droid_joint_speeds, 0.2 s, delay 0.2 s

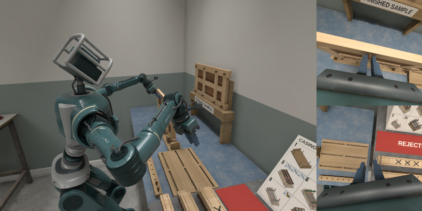R joints 138 87 -116 123 84 -90 30, 405 -401 296, 42 -11 -90, 5 -99 14, 22. L joints 80 57 -64 93 73 -71 19, 606 303 280, 60 -16 -78, -26 -97 0, 12. Torso joints 339. Base. Camera -16 -929 692, 42 85 -33, 89 -45 -3

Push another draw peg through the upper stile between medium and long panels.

[0.00, 0.00, 0.00, 0.00, 0.00, 0.00, 0.00, 0.80, 0.00, 0.00, 0.00, 0.00, 0.00, 0.00, 0.00, 0.80, 0.000, 0.000, 0.000, 0.00]
